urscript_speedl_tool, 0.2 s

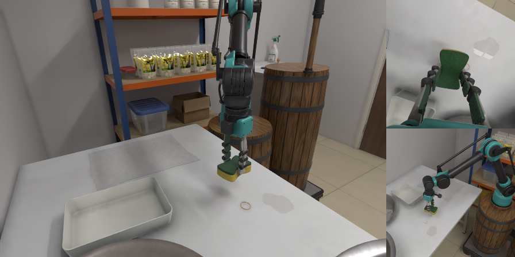R 114 384 600, 0 100 1, 64 1 -77, 44. Camera 498, -1 40 92, 100 3 0

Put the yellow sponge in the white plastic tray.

speedl(in_tool([-0.254, -0.124, -0.011, 0.05, 0.00, -1.12]), a=5)
rq_move(162)
